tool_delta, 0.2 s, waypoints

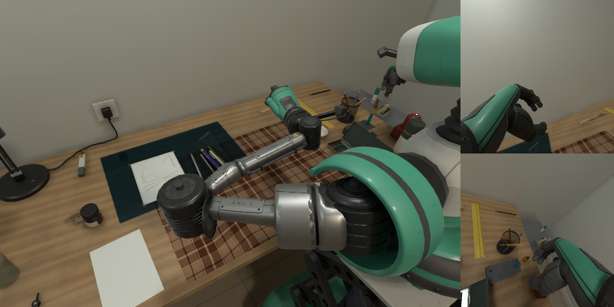R 605 503 896, 0 100 1, 33 -1 95, 30, tips 15 25 124, 24 70 126, 7 70 125, -10 40 66, -21 39 60. L 161 441 696, -2 67 74, 40 69 -61, 30, tips 15 -24 124, 24 -69 126, 6 -69 125, -10 -40 66, -21 -39 59. Base. Camera 738, 1 68 73, 100 -1 0

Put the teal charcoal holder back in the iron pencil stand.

done
